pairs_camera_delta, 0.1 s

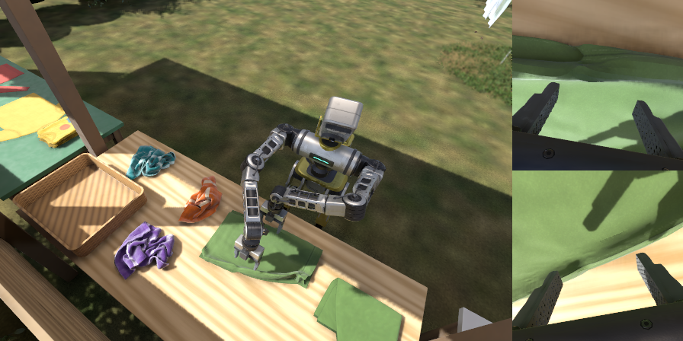R -41 378 1074, -14 75 64, 85 43 -32, 85. L 62 255 1188, -15 75 64, 85 43 -31, 85. Base. Camera 1936, 6 -66 -75

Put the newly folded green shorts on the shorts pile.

R: position x=+0 y=+2 z=+2 | L: position x=+0 y=+2 z=+2 | base forward=+0 left=+0 turn_left=+0.0
